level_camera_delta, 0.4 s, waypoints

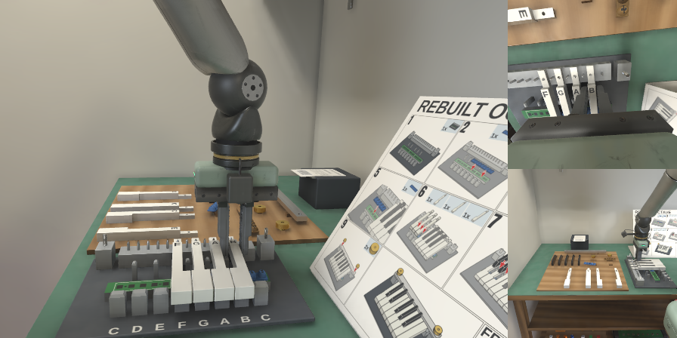R -21 218 492, 0 100 0, 98 0 20, 17. Base. Camera 262, 1 21 98, 100 -4 0

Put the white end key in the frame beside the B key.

R500496500500500500510
